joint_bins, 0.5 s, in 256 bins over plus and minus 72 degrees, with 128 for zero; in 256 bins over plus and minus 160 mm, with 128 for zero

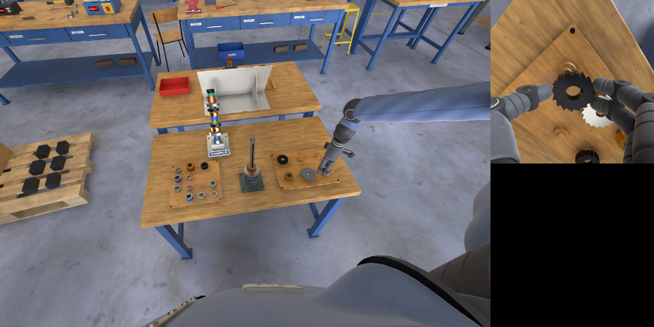R joints 84 60 -120 92 -54 -5 -14, 685 -546 62, 1 0 -100, -70 71 -1, 54, tips 0 -39 169, 15 38 170, -15 37 170. Torso joints 892. Base. Head -11 52. Camera 130 -25 930, 60 -11 -79, -18 -98 -1

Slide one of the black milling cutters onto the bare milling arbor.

140 124 131 144 114 127 139 66 128 128 128 128 128 128 128 128 128 124 128 128 128 128 128
